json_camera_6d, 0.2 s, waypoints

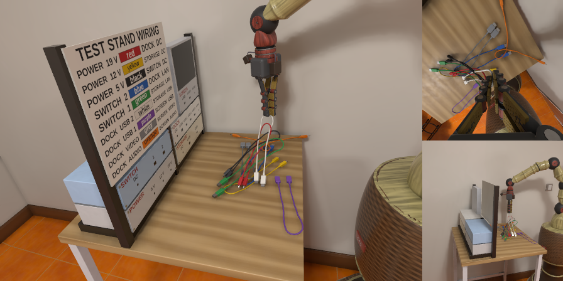R 190 -101 889, 13 89 44, 77 -37 52, 3. Base. Camera 549, -10 -87 -48
{"arm": {"position": [0.190, -0.101, 0.889], "rotation": [-0.624, -0.272, 0.732, 0.770, -0.373, 0.518], "gripper": 0.003}, "base": [0.000, 0.000, 0.000]}

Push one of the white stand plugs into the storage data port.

{"arm": {"position": [0.190, -0.101, 0.889], "rotation": [-0.626, -0.271, 0.732, 0.769, -0.370, 0.521], "gripper": 0.000}, "base": [0.001, 0.000, 0.000]}
